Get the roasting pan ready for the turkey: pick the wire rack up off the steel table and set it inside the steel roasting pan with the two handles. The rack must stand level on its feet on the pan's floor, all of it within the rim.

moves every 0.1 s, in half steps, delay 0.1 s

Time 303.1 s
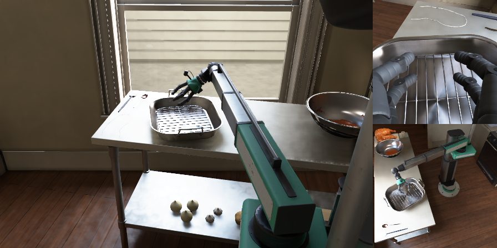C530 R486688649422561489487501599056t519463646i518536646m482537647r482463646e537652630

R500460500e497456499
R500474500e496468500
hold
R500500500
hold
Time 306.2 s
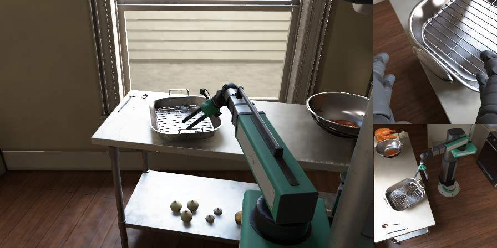C530 R511687591446573542561500579126t519426647i518574647m482574646r482426646e547643541

hold
hold
hold
hold
hold
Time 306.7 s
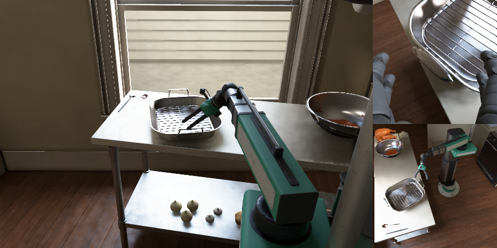C530 R511687591446573542561500579126t519426647i518574647m482574646r482426646e547643541

done
